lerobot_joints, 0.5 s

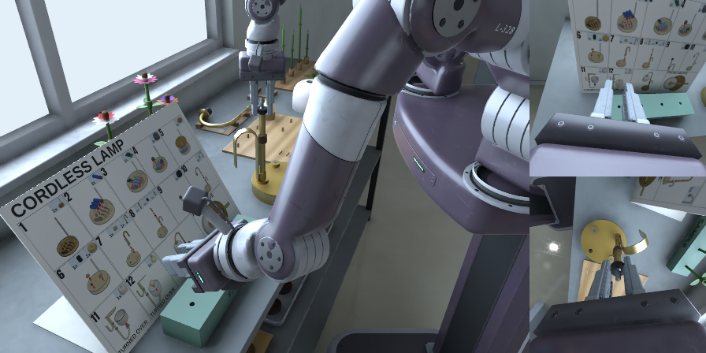R joints -1 14 24 102 0 39 88, 424 -180 1031, 0 -1 -100, 100 6 0, 22. L joints 26 35 28 99 106 50 21, 541 246 983, 68 -48 -55, -57 -82 1, 20. Torso joints 761. Base. Camera 418 695 1421, 0 -84 -55, -100 0 0
{"right_j1.pos": -1.3, "right_j2.pos": 13.7, "right_j3.pos": 24.4, "right_j4.pos": 102.4, "right_j5.pos": -0.4, "right_j6.pos": 39.3, "right_j7.pos": 88.3, "right_grip.pos": 24, "left_j1.pos": 26.5, "left_j2.pos": 35.2, "left_j3.pos": 27.9, "left_j4.pos": 98.9, "left_j5.pos": 105.9, "left_j6.pos": 49.7, "left_j7.pos": 21.5, "left_grip.pos": 22, "t1.pos": 760.7, "forward.pos": 0.0, "left.pos": 0.0, "turn_left.pos": 0.0}

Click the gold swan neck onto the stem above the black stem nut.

{"right_j1.pos": -1.2, "right_j2.pos": 13.9, "right_j3.pos": 24.9, "right_j4.pos": 102.8, "right_j5.pos": -0.5, "right_j6.pos": 38.7, "right_j7.pos": 89.7, "right_grip.pos": 40, "left_j1.pos": 26.5, "left_j2.pos": 35.2, "left_j3.pos": 27.9, "left_j4.pos": 98.9, "left_j5.pos": 105.9, "left_j6.pos": 49.7, "left_j7.pos": 21.5, "left_grip.pos": 22, "t1.pos": 760.6, "forward.pos": -0.1, "left.pos": 0.0, "turn_left.pos": 0.0}
